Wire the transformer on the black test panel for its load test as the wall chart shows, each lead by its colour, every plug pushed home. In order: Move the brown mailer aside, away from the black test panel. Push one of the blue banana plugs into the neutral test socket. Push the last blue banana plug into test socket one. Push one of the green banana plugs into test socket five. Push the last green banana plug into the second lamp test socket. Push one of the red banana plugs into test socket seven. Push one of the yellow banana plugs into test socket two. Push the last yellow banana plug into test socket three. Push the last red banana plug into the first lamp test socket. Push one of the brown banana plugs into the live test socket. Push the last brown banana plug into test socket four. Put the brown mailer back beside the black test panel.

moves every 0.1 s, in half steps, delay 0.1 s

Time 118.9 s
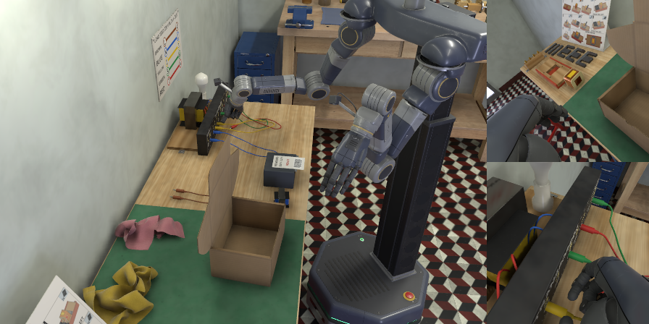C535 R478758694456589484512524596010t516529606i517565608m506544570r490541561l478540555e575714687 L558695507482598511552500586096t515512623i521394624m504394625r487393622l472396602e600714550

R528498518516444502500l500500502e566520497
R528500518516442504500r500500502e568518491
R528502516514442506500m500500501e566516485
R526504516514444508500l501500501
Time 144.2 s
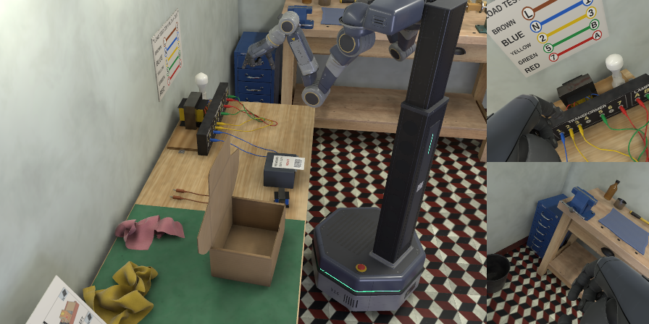C535 R621697799479598497488501599009t518530607i518564608m506543574r490540566l478540559e681710765 L515697692503598521599500489072t515512623i516394624m506456574r490460566l479461560e571717672

R500546498e500546494 L500546498e504546498
R500548498e500548492 L500548498e506546494
R502546498e500544494 L502546498e506544496
R502540498e500542500 L502540498e502540500
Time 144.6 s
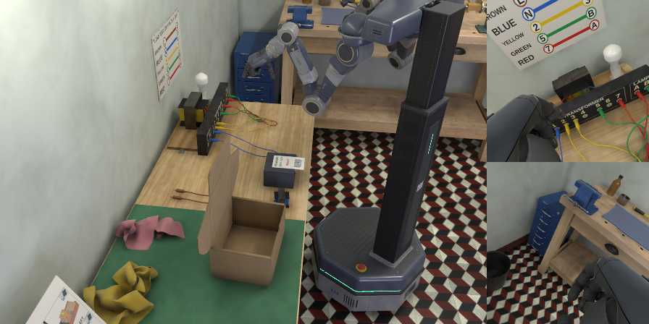C535 R621708799479598497488501599009t518530607i518564608m506543574r490540566l478540559e681720763 L515708692503598521599500489072t515512623i516394624m506456574r490460566l479461560e572727671

R502540498e500540500 L500540498e500540500
R502538498e500538502 L500538498e498538502
R500538498e500538502 L502538498e498540502
R500536498e498538504 L502538498e498540502
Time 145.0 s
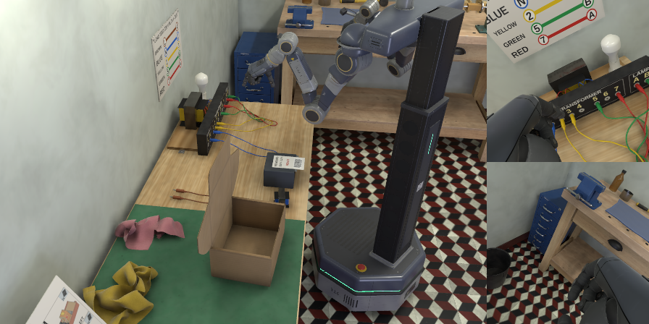C535 R621716799479598497488501599009t518530607i518564608m506543574r490540566l478540559e681727763 L515716692503598521599500489072t515512623i516394624m506456574r490460566l479461560e572733671

R500534498e498536506 L500536498e494538504
R502524498e496528514 L500524498e488530510
hold
hold
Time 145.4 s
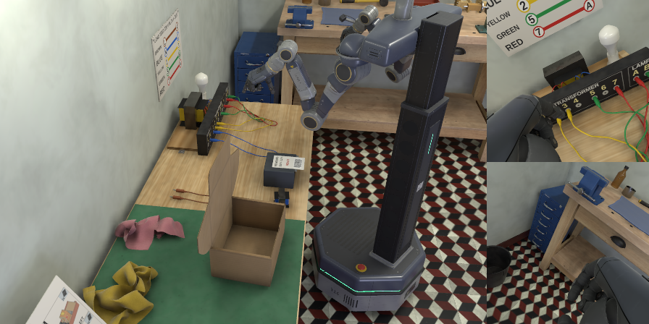C535 R621723799479598497489501599009t518530607i518564608m506543574r490540566l478540559e680735765 L515722692503598521599500489072t515512623i516394624m506456574r490460566l479461560e571741672

hold
L502502496
hold
L500500494t500496501i500504501
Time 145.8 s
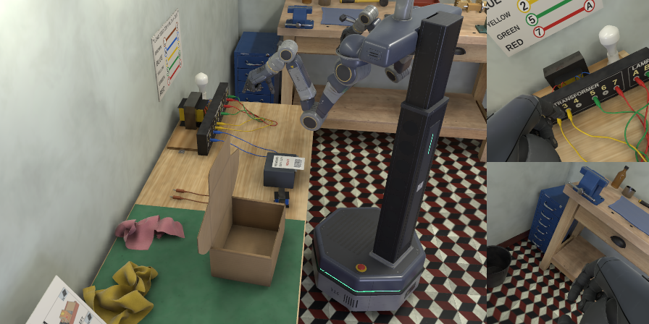C535 R621722799479598497488501599009t518530607i518564608m506543574r490540566l478540559e680735765 L515722692503598521599500489072t515512623i516394624m506456574r490460566l479461560e571742672

R500500498 L494500476t500488501i500511501e510492524
L487500450i500511501e509486538
L479502430t500488499i500514495e497480536
L473504414t500490494i500513488e482474532
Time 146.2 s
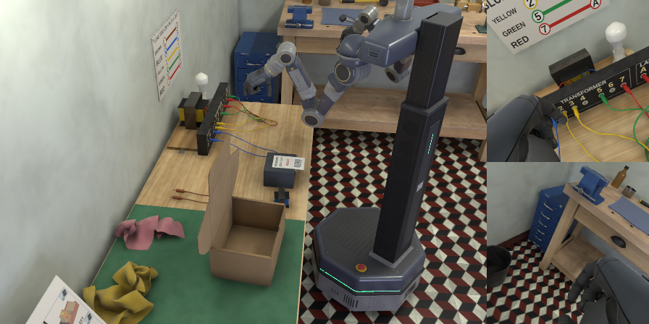C535 R621722799479598497488501599009t518530607i518564608m506543574r490540566l478540559e680735765 L512722683503598522599500489052t515500624i516409624m506456574r490460566l479461560e571739678

L465510407t500487487i500514483e466478510
L459516407500498500500t501489484i501510487e460490485
L457522413502484500500t501490488i501510494e470498478
L459524419504468500500t501488494i501510499
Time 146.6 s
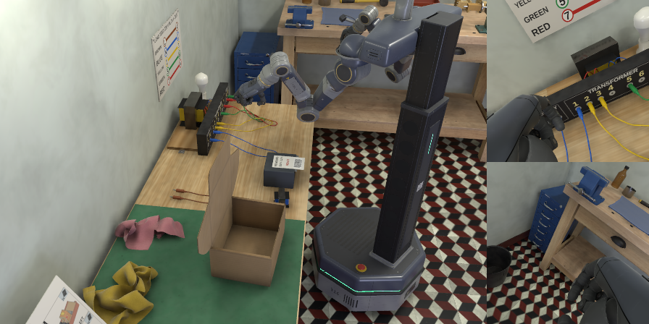C535 R621722799479598497488501599009t518530607i518564608m506543574r490540566l478540559e680735765 L505725665502597522600500491031t516486610i516424608m506456574r490460566l479461560e565736679

L457526419506458500500i501511500
L455528417506452502500t501489499i501505500
L453530415506448504500t500496500i500501500
L453530413506448504500t500499498i501505497m500500499r500499498l500499498
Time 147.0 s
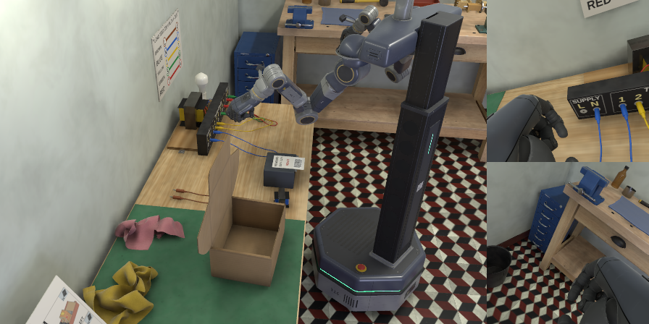C535 R621722799479598497488501599009t518530607i518564608m506543574r490540566l478540559e680735765 L493732645493596527596500528012t517472607i517434608m506456574r490460566l479461560e562737674

L453530415506448504500t500503500i500502500m500500501r500499500l500499499
L453528415506448504500t500499500m500500501
L451528417506448506500t501497500m500500501r500500501l500500501
L447528419506448506500t500496499i500504499m500500499e478486500
